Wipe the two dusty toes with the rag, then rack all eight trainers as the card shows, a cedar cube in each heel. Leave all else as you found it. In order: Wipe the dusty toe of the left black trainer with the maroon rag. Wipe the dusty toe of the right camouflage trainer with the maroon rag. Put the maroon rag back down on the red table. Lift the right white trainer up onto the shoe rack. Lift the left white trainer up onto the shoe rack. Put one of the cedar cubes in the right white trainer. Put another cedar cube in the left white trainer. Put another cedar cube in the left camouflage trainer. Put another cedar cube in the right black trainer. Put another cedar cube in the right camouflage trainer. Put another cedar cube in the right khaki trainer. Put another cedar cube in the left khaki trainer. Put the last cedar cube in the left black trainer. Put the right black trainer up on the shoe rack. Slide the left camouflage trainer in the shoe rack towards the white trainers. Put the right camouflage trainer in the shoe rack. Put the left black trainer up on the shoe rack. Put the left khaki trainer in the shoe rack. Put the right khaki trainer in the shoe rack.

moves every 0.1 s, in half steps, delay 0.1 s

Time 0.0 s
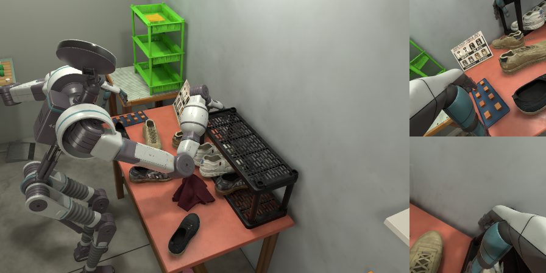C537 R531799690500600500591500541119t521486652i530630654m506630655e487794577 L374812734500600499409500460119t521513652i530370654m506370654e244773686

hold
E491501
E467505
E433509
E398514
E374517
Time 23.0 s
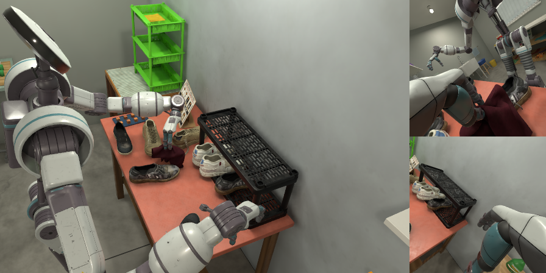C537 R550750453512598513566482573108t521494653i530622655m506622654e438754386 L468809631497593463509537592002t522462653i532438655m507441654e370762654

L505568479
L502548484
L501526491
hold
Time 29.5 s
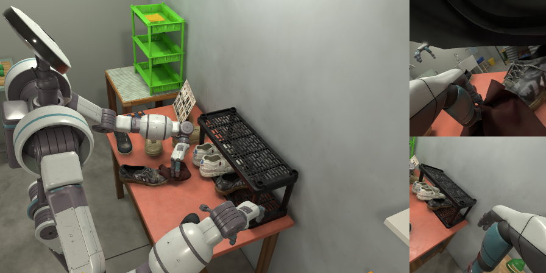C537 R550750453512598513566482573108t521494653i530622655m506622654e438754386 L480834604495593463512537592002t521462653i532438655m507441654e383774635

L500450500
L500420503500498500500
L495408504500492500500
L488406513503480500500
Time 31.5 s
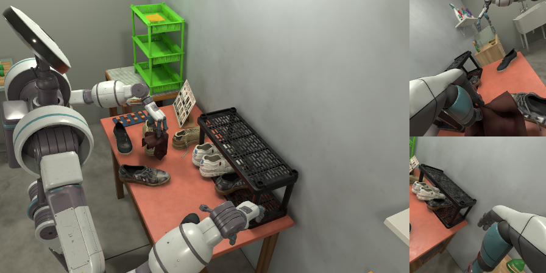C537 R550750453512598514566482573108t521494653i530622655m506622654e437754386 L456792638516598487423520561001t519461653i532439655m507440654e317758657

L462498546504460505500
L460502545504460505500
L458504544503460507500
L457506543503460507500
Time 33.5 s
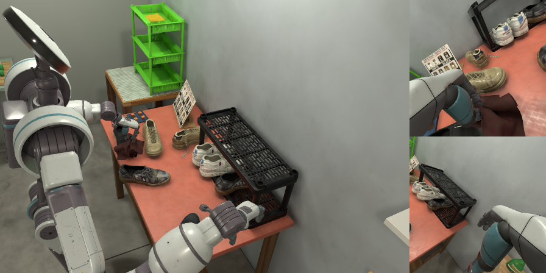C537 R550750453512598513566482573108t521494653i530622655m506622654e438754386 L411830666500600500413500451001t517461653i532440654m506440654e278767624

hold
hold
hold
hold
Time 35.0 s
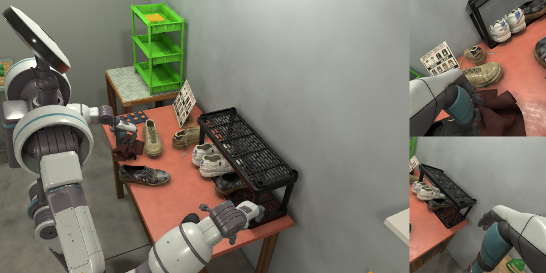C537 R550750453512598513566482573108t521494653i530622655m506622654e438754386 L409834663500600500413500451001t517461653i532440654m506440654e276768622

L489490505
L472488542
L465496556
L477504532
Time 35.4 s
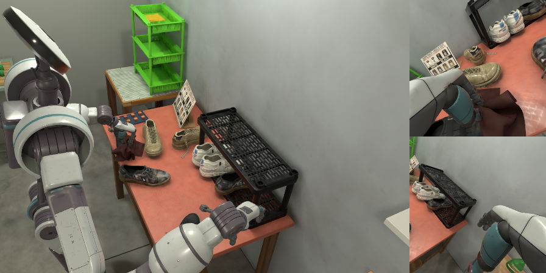C537 R550750453512598514566482573108t521494653i530622655m506622654e438754386 L406833665500600500413500451001t517461653i532440654m506440654e274767621

L497514488
L511518451
L517514436
L508502459
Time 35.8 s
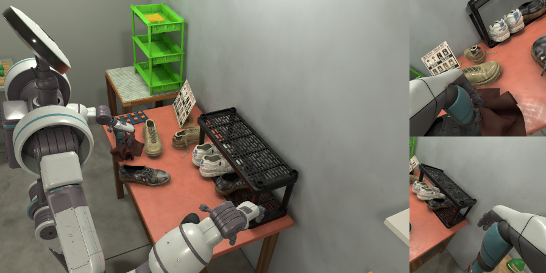C537 R550751453512598513566482573108t521494653i530622655m506622654e437754386 L406834662500600500413500452001t517461653i532440654m506440654e273766620

L489492505
L472492542
L466496557
L477502532
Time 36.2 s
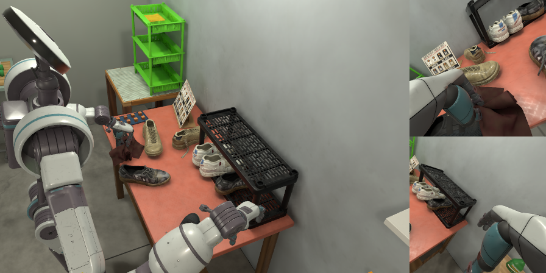C537 R550750453512598514566482573108t521494653i530622655m506622654e438754386 L404833662500600500413500451001t517461653i532440654m506440654e271766619

L497514488
L514518451
L519512437
L509502460
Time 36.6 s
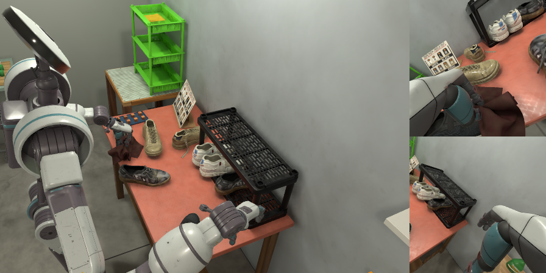C537 R550750453512598513566482573108t521494653i530622655m506622654e438754386 L403834660500600500413500451001t517461653i532440654m506440654e270765619

L489494505
L473494540
L467496555
L478504534
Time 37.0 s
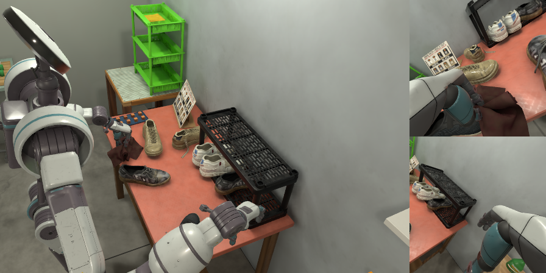C537 R550750453512598514566482573108t521494653i530622655m506622654e438754386 L401833662500600500413500451001t517461653i532440654m506440654e269764617

L497512488
L512516452
L518512437
L509502460
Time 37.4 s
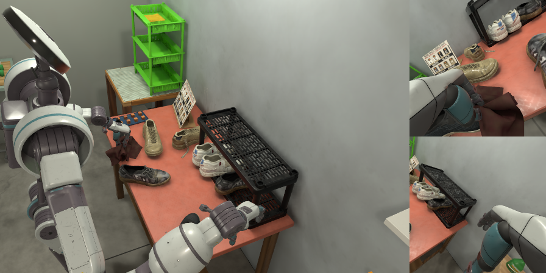C537 R550750453512598513566482573108t521494653i530622655m506622654e438754386 L400834659500600500413500451001t517461653i532440654m506440654e268763617

L492494504
L475494541
L467496555
L478502531
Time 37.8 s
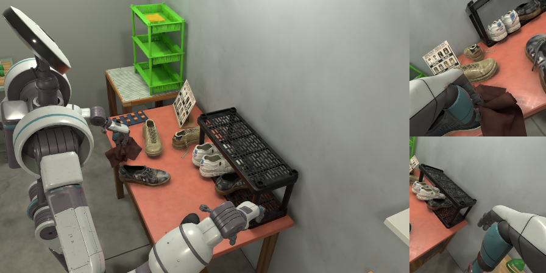C537 R550750453512598514566482573108t521494653i530622655m506622654e438754386 L398833661500600500413500451001t517461653i532440654m506440654e267763616

L498512486
L514516451
L521514436
L512502459
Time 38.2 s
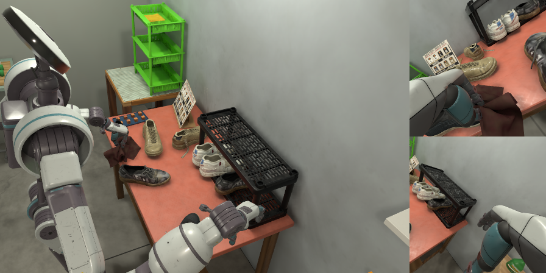C537 R550750453512598513566482573108t521494653i530622655m506622654e438754386 L398834658500600500413500451001t517461653i532440654m506440654e265762615

L493494503
L477494535
L473500547
L481506526
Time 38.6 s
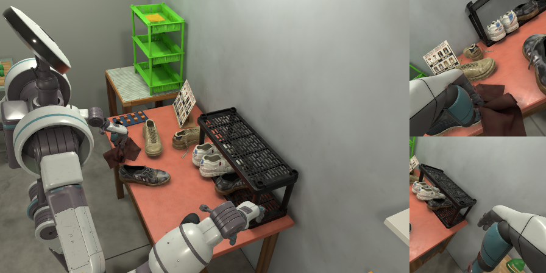C537 R550750453512598513566482573108t521494653i530622655m506622654e438754386 L396834659500600500413500451001t517461653i532440654m506440654e265762614

L499510487
L513514455
L518514444
L516508455
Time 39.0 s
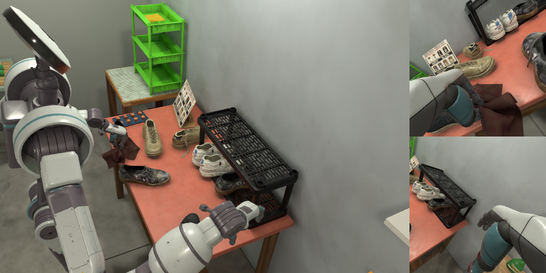C537 R550750453512598513566482573108t521494653i530622655m506622654e438754386 L396835656500600500413500451001t517461653i532440654m506440654e264762613

hold
hold
hold
hold
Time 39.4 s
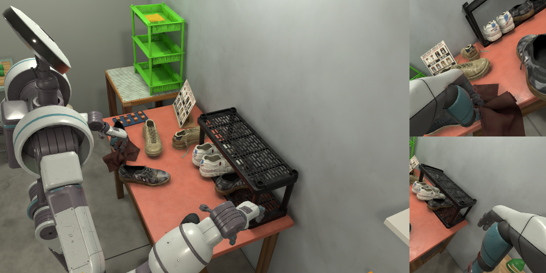C537 R550750453512598513566482573108t521494653i530622655m506622654e438754386 L397836652500600500413500451001t517461653i532440654m506440654e265765609

L501500498
hold
hold
hold
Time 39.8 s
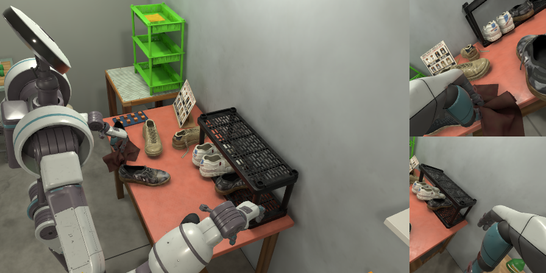C537 R550750453512598513566482573108t521494653i530622655m506622654e438754386 L397836651500600500413500451001t517461653i532440654m506440654e265765609

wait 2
L500478500
L500452500
L503422500
L506408495
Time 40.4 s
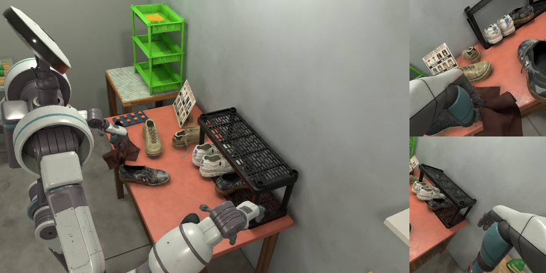C537 R550750453512598513566482573108t521494653i530622655m506622654e438754386 L397830651500600500413500451001t517461653i532440654m506440654e264764610

L528404481500502500500
L555414465500504500500
L574428455499506502500
L584442449499508502500
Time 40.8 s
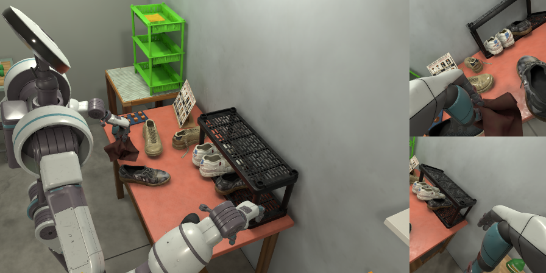C537 R550750453512598513566482573108t521494653i530622655m506622654e438754386 L405811647501600501412501453001t517461653i532440654m506440654e266763616

L590454444499508502500
L593462444498506499500
L594468442498506499500
L595476440498508499500
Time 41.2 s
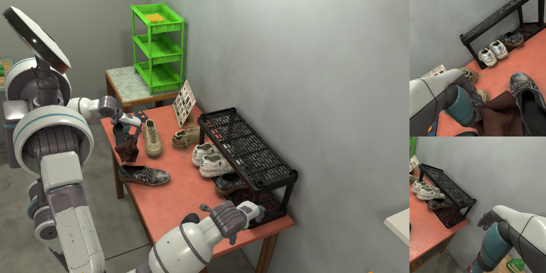C537 R550750453512598513566482573108t521494653i530622655m506622654e438754386 L420803637500600500410500457001t517461653i532440654m506440654e284771625

L596482439500508500500t506475492
L597488437500508500500
L597494437498508499500
L597498437498508499500
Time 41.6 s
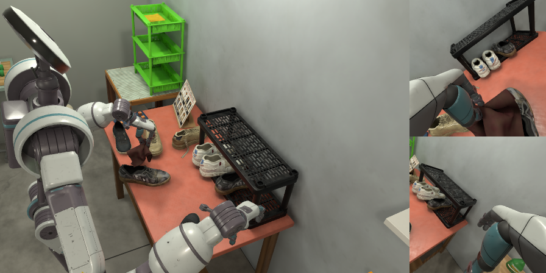C537 R550750453512598513566482573108t521494653i530622655m506622654e438754386 L440799625500600501408500462001t517461653i532440654m506440654e308782627

L596504436498508499500
L596506436500508500500
L594512435500510500500
L595514438498508499500
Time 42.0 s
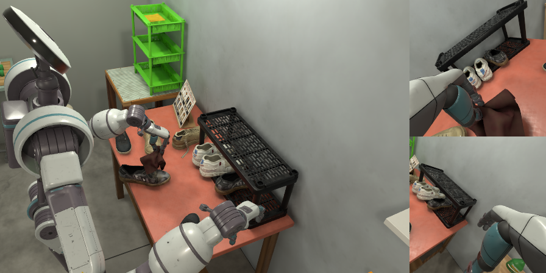C537 R550750453512598513566482573108t521494653i530622655m506622654e438754386 L460799611500600500406500467001t518461653i532440654m506440654e331790623

L593518436498508499500
L591518435498508499500
L591522435
L591522435500506497500
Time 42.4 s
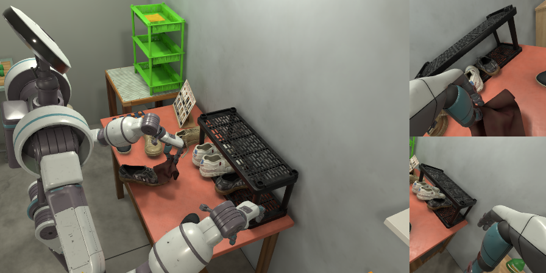C537 R550750453512598513566482573108t521494653i530622655m506622654e438754386 L481803597499600500404499473001t518461653i532440654m506440654e351793616

L586520439500506497500
L579516446500506500500
L562510459500504500500
L544502470
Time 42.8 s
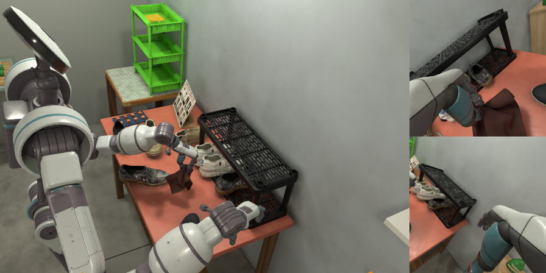C537 R550750453512598513566482573108t521494653i530622655m506622654e438754386 L498807584499600500403499477001t518461653i532440654m506440654e368794607

L523500485500502497500
hold
hold
hold
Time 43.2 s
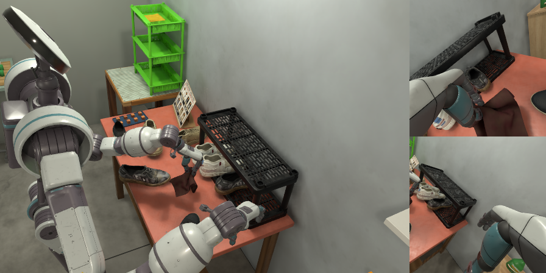C537 R550750453512598513566482573108t521494653i530622655m506622654e438754386 L503807581500600500402500478001t518461653i532440654m506440654e374794604

hold
hold
hold
hold
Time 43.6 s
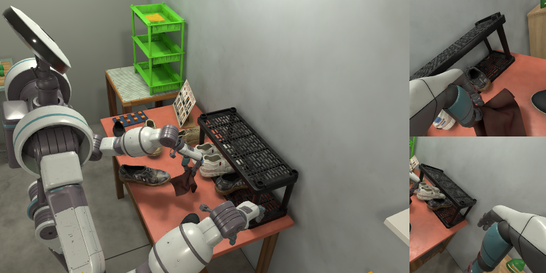C537 R550750453512598513566482573108t521494653i530622655m506622654e438754386 L503807581500600500402500478001t518461653i532440654m506440654e374794605

hold
hold
hold
hold
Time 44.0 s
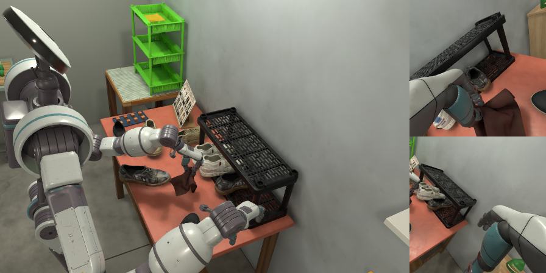C537 R550750453512598513566482573108t521494653i530622655m506622654e438754386 L503807581500600500402500478001t518461653i532440654m506440654e374794605

hold
hold
hold
hold
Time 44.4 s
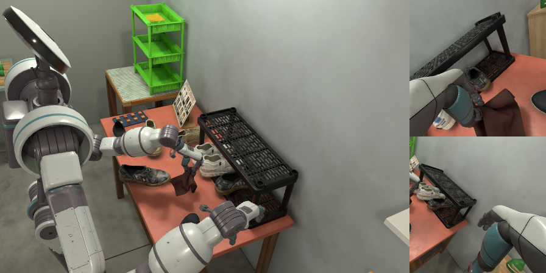C537 R550750453512598513566482573108t521494653i530622655m506622654e438754386 L503807581500600500402500478001t518461653i532440654m506440654e374794605

hold
hold
L488502506500508500500
L477504511500520497500
L467508518499530494500
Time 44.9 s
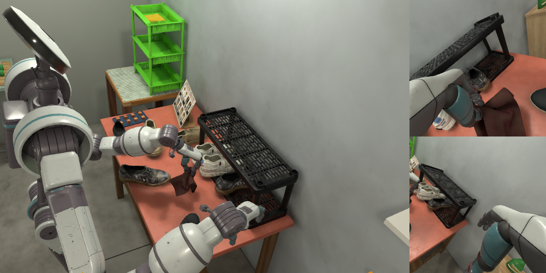C537 R550750453512598513566482573108t521494653i530622655m506622654e438754386 L501807582500600500402500482001t518461653i532440654m506440654e373794605

R495500504 L462508522500536493500
R478510516498498499500 L462508525500538493500
R458520534497496500500 L464506523497540493500
R441528558496494499500 L465504521497540493500
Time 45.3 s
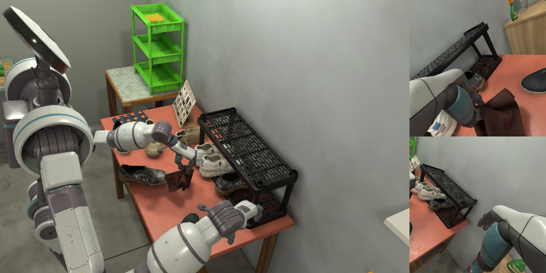C537 R548752455512598513565482573108t521494653i530622655m506622654e437755386 L494809586505600500400505507001t518461653i532439654m506440654e362792616

R435528576496492499500 L466502523497540493500
R436524592496492499500 L468500524497540493500
R440520600496492499500 L470498525496542495500
R448514606497490498500e515514521 L471496523496542495500
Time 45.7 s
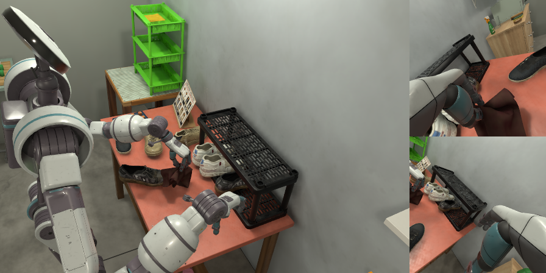C537 R535757471512599510562484577108t521494653i530622655m506622654e432759387 L487809591510599497406510534001t519461653i532439654m506440654e353786630

R451514608497488498500e527512524 L472492522495540494500
R456512609496488499500e536510529 L475490521494540495500
R456510609494490498500e543508533 L475488521494542495500
R456508609495490496500e545512540 L476484522494542495500
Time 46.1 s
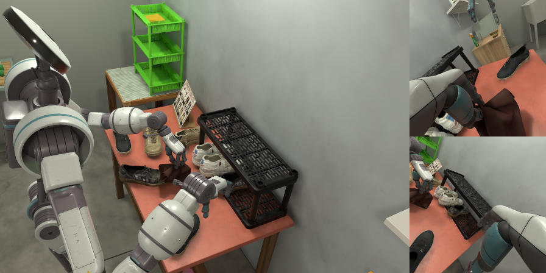C537 R525760493513599507556487582108t521494653i530622655m506622654e437761391 L482808595512599492420515558001t519461653i532439654m506440654e348778641

R450514610497488498500e542520548 L476488522494540495500
R445516606497488498500e539526553 L476486522494540495500
R441512603495488496500e534528559 L478482524494542495500
R434518598495488496500e527532562 L476484522494542498500
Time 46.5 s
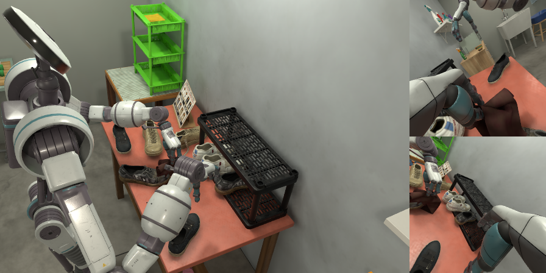C537 R515762515515599504549489586108t521494653i530622655m506622654e446764401 L477805599513598485440520578001t519461653i532439655m506440654e348772648

R430520593495488496500e520536564 L479486522494542498500
R424524588497488498500e511538563 L478488524493540500500
R419522585496488495500e508538565 L480488525491540499500
R414522581495488496500e504538567 L480486525493542500500
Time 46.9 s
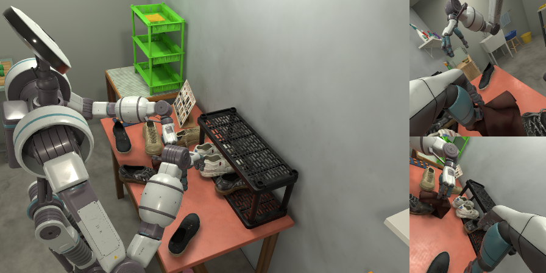C537 R502766531517599502543491590108t521494653i530622655m506622654e451771414 L473803603510597478461524589001t520461653i532439655m506440654e351768652

R411524579495488496500e500538569 L478492524493542500500
R412522574495488496500e496538571 L478490526493542500500
R408524572495488496500 L477496528494542501500
R408524572497488498500 L477498528494540501500
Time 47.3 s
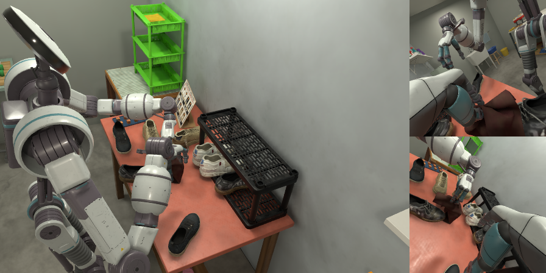C537 R483772549521598499534494594108t521494653i530622655m506622654e451779428 L467801609503595470492530595001t520461653i532439655m506440654e357765654

R408520572498488496500 L478500531493540503500
R407524571495488496500 L476506530493542503500
R407524571495488496500 L477512528493542503500e542476510
R408524572496488495500 L478518526495540504500e539466518
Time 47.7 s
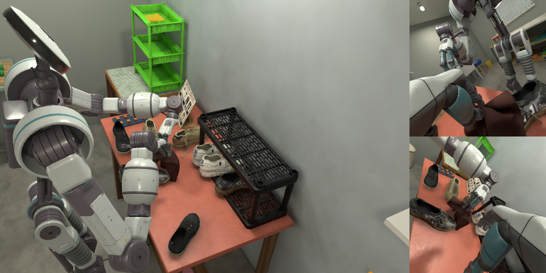C537 R466776562523597498527495596108t521494653i530622655m506622654e448787444 L463801614495594467515534593001t520461653i532439655m506440654e364763654

R408526572498488496500 L481520526496536502500e538462520
R408528572497488498500 L487522515496528502500e533472512
R410530573497490498500 L494518505498520503500e525482506
R412534574498490496500 L497512500e516492502
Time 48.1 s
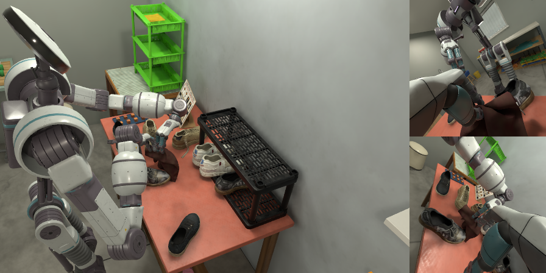C537 R446782579527596497519498598108t521494653i530622655m506622654e443792460 L458806619485593465538538584001t520461653i532439655m506440654e371756658

R416540575498490496500
R423546575498490496500
R430558573498492496500
R442572567500494497500
